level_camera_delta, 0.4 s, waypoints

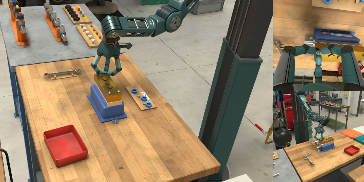R -68 689 1153, -8 100 -3, -1 -4 -100, 15, tips 0 -16 137, 14 8 137, -13 8 136. Base. Camera 807, 5 55 83, 100 -9 0

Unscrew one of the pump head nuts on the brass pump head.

R499501500500498500485t500505500i495497500m504498500 B500500500
